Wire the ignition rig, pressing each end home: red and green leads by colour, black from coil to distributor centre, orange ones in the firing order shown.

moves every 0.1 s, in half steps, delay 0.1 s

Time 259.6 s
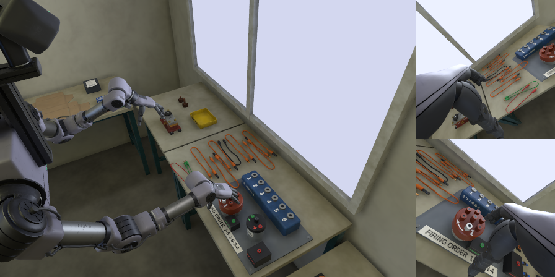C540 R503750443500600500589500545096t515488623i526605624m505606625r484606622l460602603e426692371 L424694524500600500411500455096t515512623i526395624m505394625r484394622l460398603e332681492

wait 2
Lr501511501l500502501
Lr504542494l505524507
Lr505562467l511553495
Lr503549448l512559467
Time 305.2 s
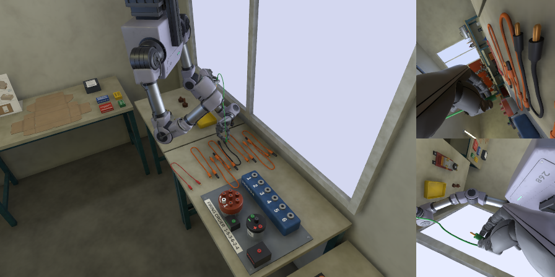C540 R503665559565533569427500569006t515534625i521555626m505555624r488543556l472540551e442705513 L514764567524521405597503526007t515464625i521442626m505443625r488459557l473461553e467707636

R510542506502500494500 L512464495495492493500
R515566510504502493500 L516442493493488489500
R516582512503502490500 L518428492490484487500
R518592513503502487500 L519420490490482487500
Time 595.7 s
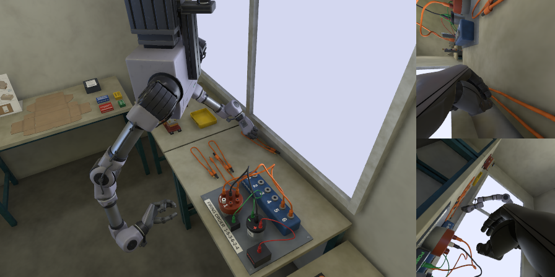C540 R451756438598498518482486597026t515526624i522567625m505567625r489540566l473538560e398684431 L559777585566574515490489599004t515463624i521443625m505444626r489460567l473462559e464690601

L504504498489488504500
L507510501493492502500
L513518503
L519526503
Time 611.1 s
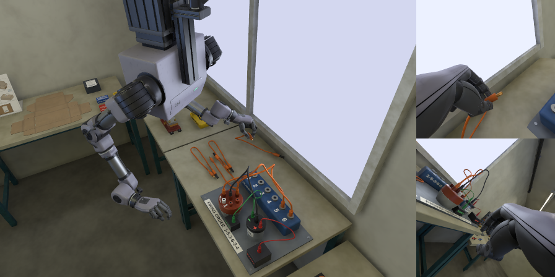C540 R440767437554577467576438479030t515524624i523570625m505570625r489540566l473538560e377673483 L546736537529594480405526485007t514466625i521443626m505445625r488457556l472460551e440674579

R505510497533524502500 L498480487501516493500
R505512497533524502500 L499480486504518493500
R505512497531522503500 L499484486502518494500
R504512495531522503500 L499486483502518494500
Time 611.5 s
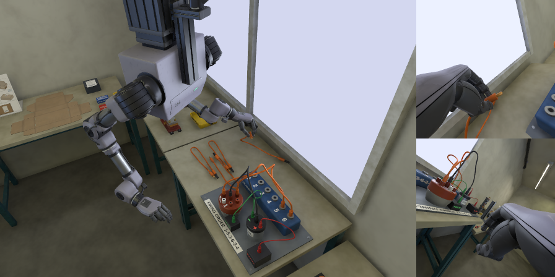C540 R441769436548585477571447453030t515524624i523570625m505570625r489540566l473538560e378672486 L546732535532592478405531496007t514466625i521443626m505445625r488457556l472460551e440672581

R503512500531522503500 L497486482502520491500
R502514501533522502500 L494488479504522493500
R503514503533522502500 L493490478504524493500
R502514501531522503500 L492490472502524491500
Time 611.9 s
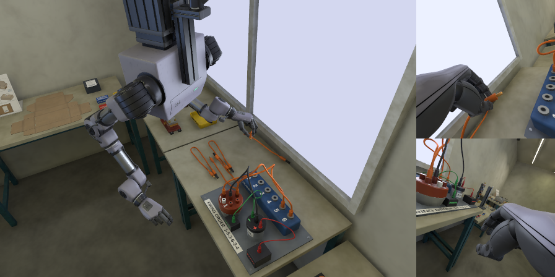C540 R441772437544589490563461433030t515524624i523570625m505570625r489540566l473538560e379671489 L545729531532591476407536510007t514466625i521443626m505445625r488457556l472460551e440671584

R503518505533522505500 L489490472502526491500
R502520510533520507500 L488490471499526492500
R501520511533518507500 L483490464499530492500
R500522516533516510500 L480488459498534490500
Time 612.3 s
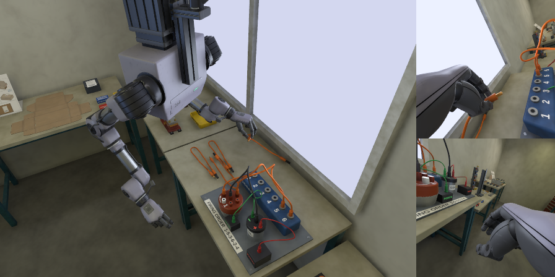C540 R441775438541591503554478419030t515524624i523570625m505570625r489540566l473538560e380671490 L543728526533590471412541525007t514466625i521443626m505445625r488457556l472460551e441670586

R499524520532514512500 L476488458498536490500
R500524521532512512500 L471486457495538490500
R499524523529512512500 L467486459495540490500
R499520523529510512500 L464486459495540488500
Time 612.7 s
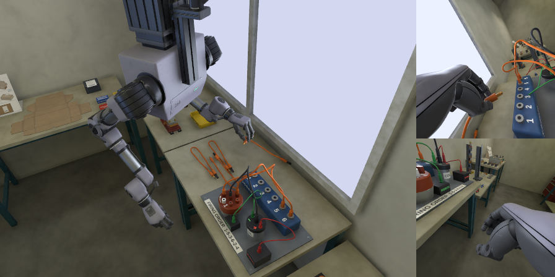C540 R441781443535591522544505410030t515524624i523570625m505570625r489540566l473538560e381672491 L537725515531586460426548547007t514466625i521443626m505445625r488457556l472460551e443669589

R499516523528510511500 L466486463498538487500
R500512518526510509500 L466486466499536486500
R502512520526512509500 L468486473500536484500
R503510518526514507500 L467488474500536484500
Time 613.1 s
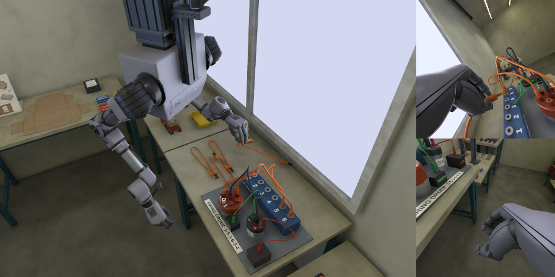C540 R441784448531588535537523410030t515524624i523570625m505570625r489540566l473538560e383673491 L531722508528584453443554562007t514466625i521443626m505445625r488457556l472460551e445669591

R503506518527514505500 L467488477502536483500
R504504517527514505500 L469486478501536480500
R504502514527514505500 L469486481503536479500
R504502514526516504500 L472486484503534479500
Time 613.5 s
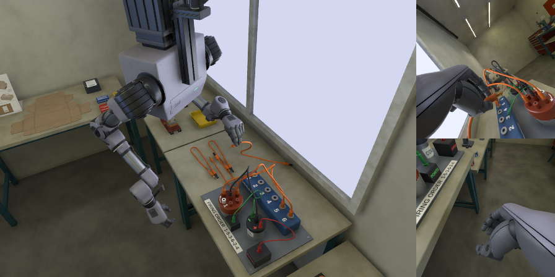C540 R441785452532581550526544414030t515524624i523570625m505570625r489540566l473538560e384675490 L523719503526580446471559575007t514466625i521443626m505445625r488457556l472460551e447669593

R503500515526516504500 L472488487503532479500
R504500514529516503500 L472488487503532479500
R505498512529516503500 L474486488501534477500
R507498514529516503500 L475486489501534477500
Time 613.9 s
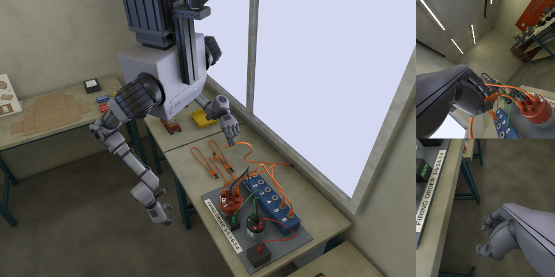C540 R442785456536571561515560421030t515524624i523570625m505570625r489540566l473538560e383676488 L517716500525578443498560580007t514466625i521443626m505445625r488457556l472460551e450670596

R505498515530518505500 L477486490501532477500
R505496512530518505500 L477488490500532476500
R505494512532518506500 L479488490498530477500
R507494514532516506500 L481488492498530477500
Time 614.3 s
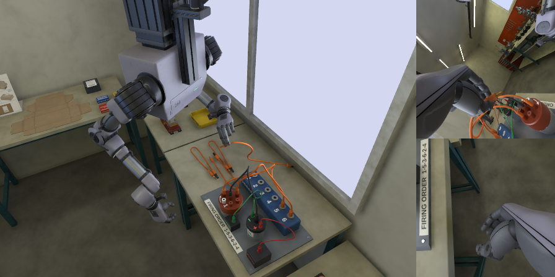C540 R444784459542558569503575434030t515524624i523570625m505570625r489540566l473538560e382678484 L512713497524574437526557577007t514466625i521443626m505445625r488457556l472460551e455671599

R507494514532518506500 L482488493497530476500
R508492515533518507500 L484488494498532475500
R507492514535518509500 L487488497497530476500
R510490513535518509500 L489486498495530478500
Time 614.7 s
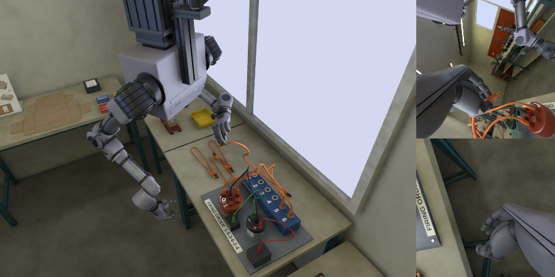C540 R445782463549544575492588454030t515524624i523570625m505570625r489540566l473538560e382680480 L509711496522569431552551569007t514466625i521443626m505445625r488457556l472460551e460673600

R507490514535518509500 L489486498496528480500
R507490514535516509500 L491488498496526480500
R508488512535516509500 L493488499494524482500
R510488513533516510500 L494488500494524482500
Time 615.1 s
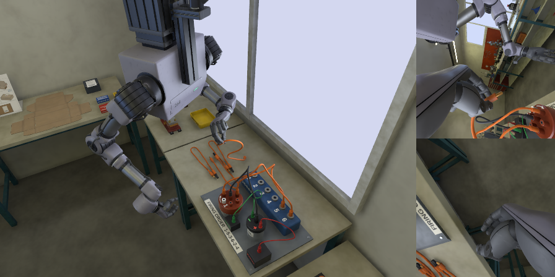C540 R447779466556528578481596479030t515524624i523570625m505570625r489540566l473538560e381682475 L506708495518564425570545555007t514466625i521443626m505445625r488457556l472460551e466675602

R510488513533516510500 L494488500495524485500
R508486515535516512500 L496488502496524486500
R508486512535516512500 L496488502495522488500
R510486513535516512500 L497486503495522488500
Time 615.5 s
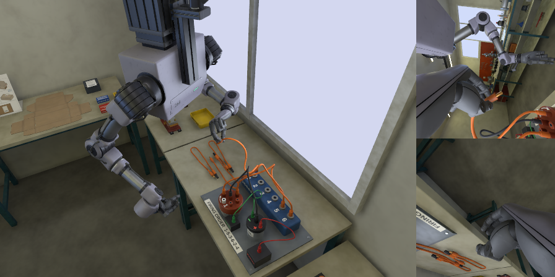C540 R449776468564515576473596504030t515524624i523570625m505570625r489540566l473538560e382684470 L505705495512559420583538541007t514466625i521443626m505445625r488457556l472460551e473677603

R510486513535516512500 L497486503495520488500
R508484512535514512500 L499486502493520489500
R509486511535514512500 L497488503493520489500
R509486511535514512500 L500488503493520489500
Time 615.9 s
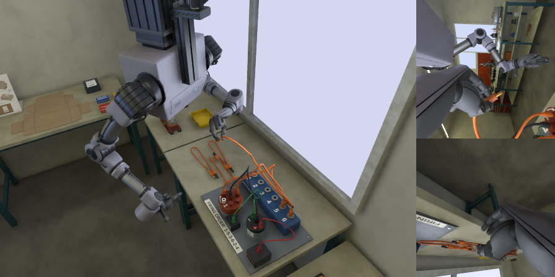C540 R452772471571502570467589531030t515524624i523570625m505570625r489540566l473538560e382686466 L504702496505555417591533527007t514466625i521443626m505445625r488457556l472460551e478679603

R510486513534514513500 L500486503495518490500
R508486512532514512500 L502486504494516492500
R506490508520510507500 L500492503495512496500
hold
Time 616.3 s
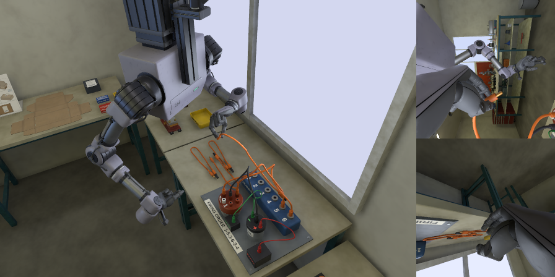C540 R454769473578494563464578552030t515524624i523570625m505570625r489540566l473538560e383687463 L504700496499552415595528516007t514466625i521443626m505445625r488457556l472460551e484681602

L498500499500500500500
hold
hold
hold
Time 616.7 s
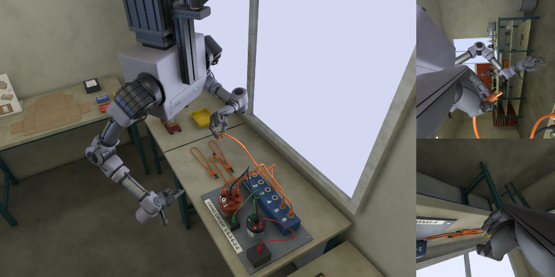C540 R454769473579493561464576555030t515524624i523570625m505570625r489540566l473538560e383687463 L504700496498552414595527514007t514466625i521443626m505445625r488457556l472460551e484682602

R505494504515506505500 L500494503497508497500
R508490509528512511500 L502488504495514493500
R511488512534514513500 L503486505494518492500
R510488513535514514500 L502486504494518492500
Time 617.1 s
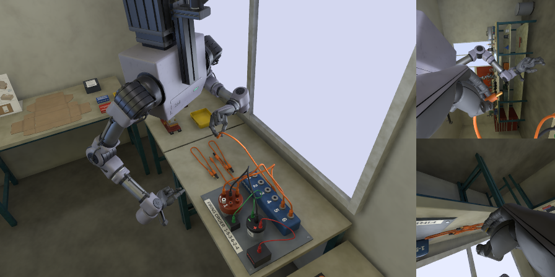C540 R455767474582490556464567565030t515524624i523570625m505570625r489540566l473538560e384688462 L504698497494550414597525507007t514466625i521443626m505445625r488457556l472460551e486682601

R509486511535514512500 L500486506494516492500
R509488511535514512500 L500486506494516492500
R508490512534514513500 L502486507494518492500
R510490513534514513500 L503486505494518492500
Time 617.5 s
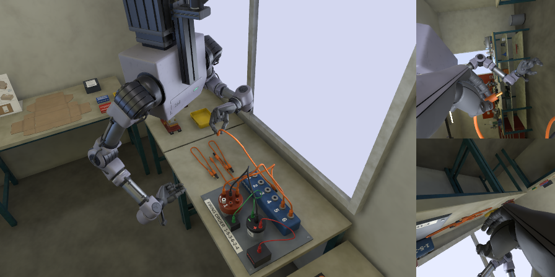C540 R457765476589485544466545583030t515524624i523570625m505570625r489540566l473538560e386689461 L504695498486547413598519495007t514466625i521443626m505445625r488457556l472460551e491684600

R508490512535514514500 L503486505494516492500
R510492513536514513500 L502486507494516492500
R509492511535514512500 L502486507494516492500
R511492512535514512500 L505484507494516492500
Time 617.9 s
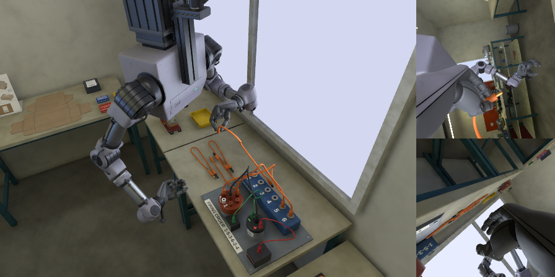C540 R459763478594485531472520594030t515524624i523570625m505570625r489540566l473538560e388691462 L504692500478544413598513483007t514466625i521443626m505445625r488457556l472460551e495686598

R508492512534514513500 L505486507494516492500
R508492512532512512500 L502486507494516492500
R507494511531512510500 L502488507494514492500
R506496508528510508500 L503488505495512493500
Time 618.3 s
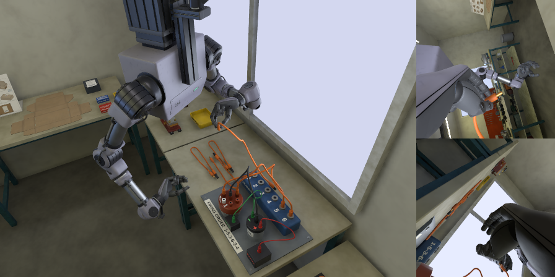C540 R461761480597487520480498598030t515524624i523570625m505570625r489540566l473538560e389692463 L504690501472542414596508473007t514466625i521443626m505445625r488457556l472460551e500688595

R506496508523510507500 L503490505495512496500
R508496507522508505500 L502490504495510496500
R506496505519508506500 L500492503495508496500
R505496507517506504500 L502494504497508495500
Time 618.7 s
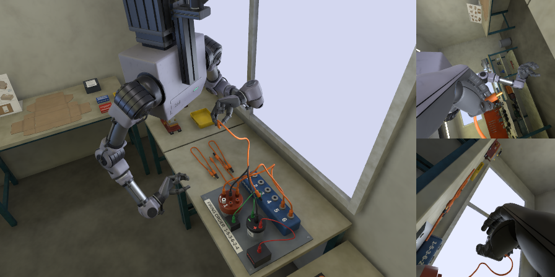C540 R463761481599490510488478597030t515524624i523570625m505570625r489540566l473538560e391692465 L505687502466540415593503464007t514466625i521443626m505445625r488457556l472460551e502690593

R502496504513506503500 L502494501
R502498501510504503500 L500496503498504499500
R502498501
L500500500498502499500
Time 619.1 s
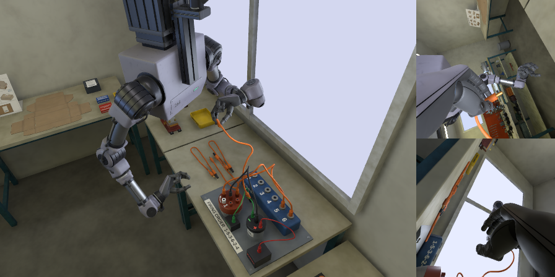C540 R463760482600492506492470595030t515524624i523570625m505570625r489540566l473538560e392693466 L505686503464540416592500461007t514466625i521443626m505445625r488457556l472460551e504690592

hold
hold
hold
hold
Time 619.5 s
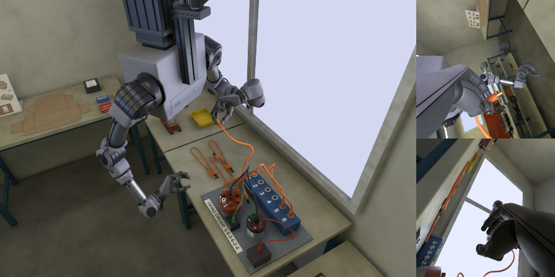C540 R463760482600492506492469595030t515524624i523570625m505570625r489540566l473538560e392693466 L505686503464540416592500460007t514466625i521443626m505445625r488457556l472460551e504691592

hold
hold
hold
hold
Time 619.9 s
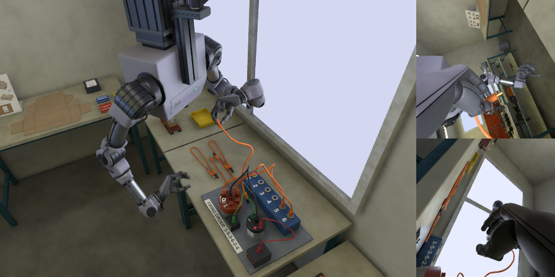C540 R463760482600492506492469595030t515524624i523570625m505570625r489540566l473538560e392693466 L505686503464540416592500460007t514466625i521443626m505445625r488457556l472460551e504691592

hold
hold
hold
hold
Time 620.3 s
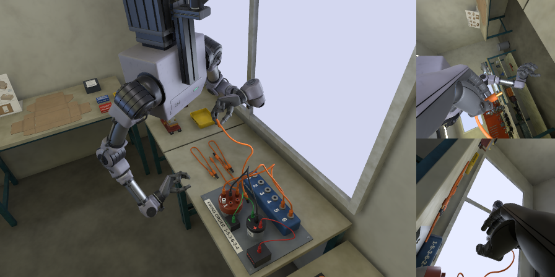C540 R463760482600492506492470595030t515524624i523570625m505570625r489540566l473538560e392693466 L505686503464540416592500460007t514466625i521443626m505445625r488457556l472460551e504691592

hold
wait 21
L511486502
L525472505
L532464506
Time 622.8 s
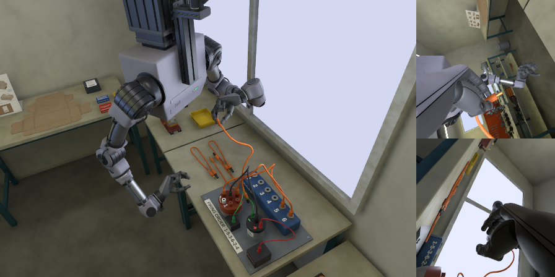C540 R463760482600492506492470595030t515524624i523570625m505570625r489540566l473538560e392693466 L505685503464540416592500460007t514466625i521443626m505445625r488457556l472460551e505690592

L532464506
L529462503
L531462503
L529460503
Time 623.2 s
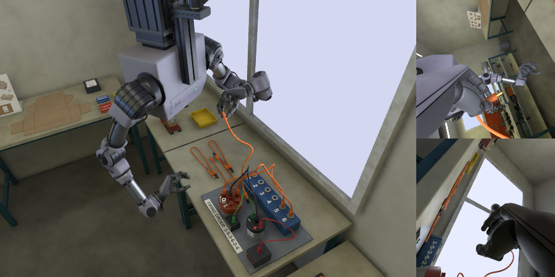C540 R463760482600492506492470595030t515524624i523570625m505570625r489540566l473538560e392693466 L512677504464540416592500460007t514466625i521443626m505445625r488457556l472460551e517685595

L529460503
L524462502
L523464501
L518470500
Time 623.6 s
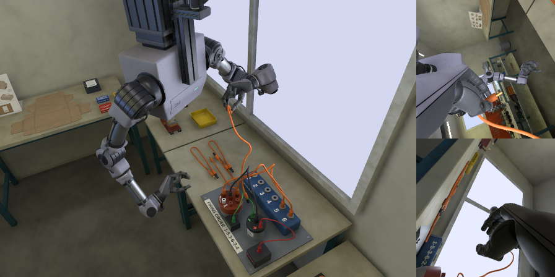C540 R463760482600492506492469595030t515524624i523570625m505570625r489540566l473538560e392693466 L517670505464540416592500460007t514466625i521443626m505445625r488457556l472460551e526679597

L516476500
L508486499
L503494500
hold
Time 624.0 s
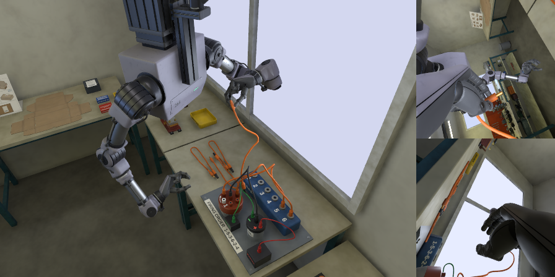C540 R463760482600492506492470595030t515524624i523570625m505570625r489540566l473538560e392693466 L521665505464540416592500460007t514466625i521443626m505444625r488457556l472460551e531676597

hold
hold
hold
hold
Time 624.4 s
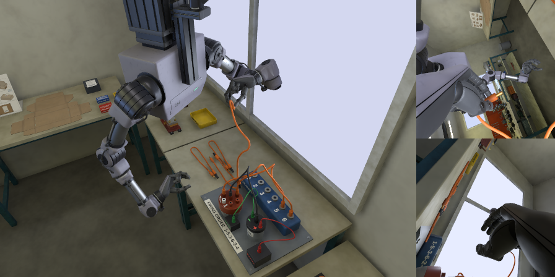C540 R463760482600492506492470595030t515524624i523570625m505570625r489540566l473538560e392693466 L521665505464540416592500460007t514466625i521443626m505444625r488457556l472460551e532676598

hold
hold
hold
B498501500
